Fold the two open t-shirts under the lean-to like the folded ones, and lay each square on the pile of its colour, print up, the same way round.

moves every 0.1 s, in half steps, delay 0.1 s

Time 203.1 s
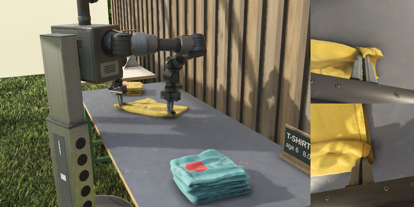C517 R514658721494600504585507449004e549555677 L437658765508600500422506563004e414557814

R483516470498500501500 L484516472
R485512474 L485514474
R487510475e501504493 L485510476e518514486
R488508477 L488506477e520508485
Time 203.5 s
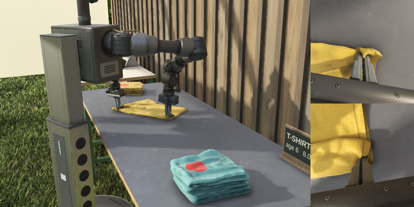C517 R511661715494600503585507448004e549557675 L433661759508600499422507563004e416561812

R490504481 L490504481
R493502488 L492502486
hold
hold
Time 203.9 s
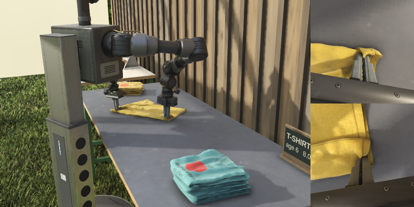C517 R510662713494600503585507448004e550558674 L432662756508600499422507563004e418562810

R500500500
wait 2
L500500500
hold
L500500500
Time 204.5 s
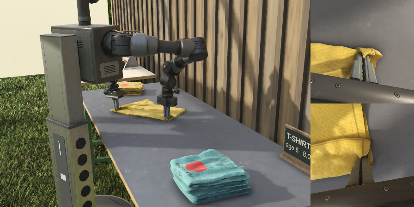C517 R510662713494600503585507448004e550558674 L432662757508600499422507563004e418562810

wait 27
R496500491498498501500 L494500492498500501500
R490498482496498502500 L491498484496500502500
R489498479496500502500 L488498481494500502500
R490498481497500503500 L488498481
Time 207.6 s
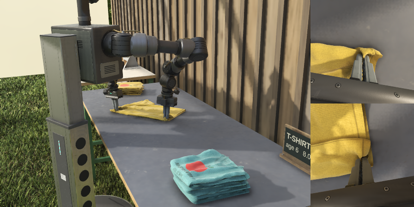C517 R509661710493600502586507449004e550558673 L431661755507600498422507563004e419563810

R490500482495500504500 L489500483497500503500
R491500484 L491500484497500503500
R494502485496500502500 L491502484496500502500
R494502485 L491502484496500502500
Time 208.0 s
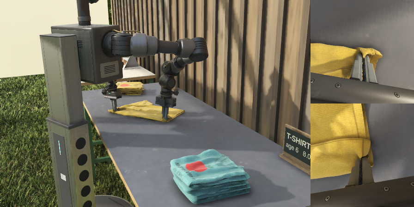C517 R507661707491600500585507448004e550558672 L429661751505600496422507563004e420564809

R492502486496498502500 L492504486496500502500
R492504486 L493504488
R494502492498500501500 L496502491498500501500
L498500496
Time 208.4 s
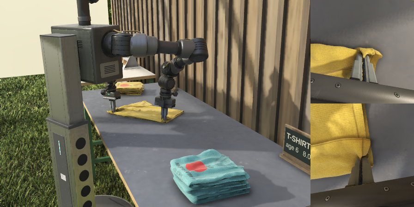C517 R505662704490599498586507449004e550559672 L427662749505600494422508563004e420566808

R500500500
hold
hold
R500498500504496498512 L500498500500492500512
R502496499507494497526 L502496499500484500525
